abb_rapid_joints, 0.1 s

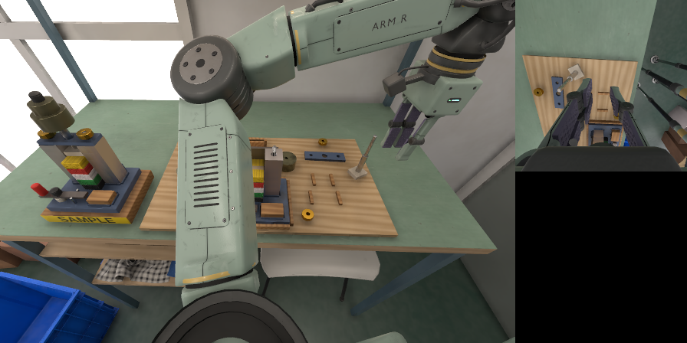R joints 4 117 70 95 -119 -105 -2, 462 -393 177, 0 0 -100, -96 28 0, 28. Torso joints 603. Base. Head -17 47. Camera 232 -24 452, 65 -20 -73, -30 -95 0
MoveAbsJ [4.2,116.6,70.4,95.2,-119.2,-104.7,-1.9], vmax, fine, tool0;
g_MoveTo 28.0;
Set_torso [602.9];
Set_base [0.0,0.0,0.0];
Set_head [-17.4,46.8];

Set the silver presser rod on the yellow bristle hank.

MoveAbsJ [6.1,116.7,73.2,91.6,-118.0,-104.0,-8.0], vmax, fine, tool0;
Set_base [0.0,-0.1,0.0];
